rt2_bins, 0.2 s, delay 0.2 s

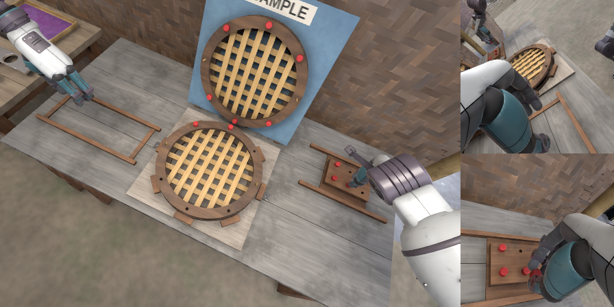R 799 -398 130, 1 0 -100, 83 -55 1, 6, tips 22 45 153, 34 73 154, 9 70 154. L 655 443 201, 1 -2 -100, 8 100 -2, 42, tips 21 -26 153, 29 -89 154, 6 -89 155. Base. Camera 386 -57 729, 48 7 -87, 37 -92 13

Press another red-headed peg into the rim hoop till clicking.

0 114 162 129 128 128 128 255 128 128 128 128 128 128 128 128 128 128 128 128 128 128 128 164 128 128 128 128 128 128 128 128 128 128 128 128
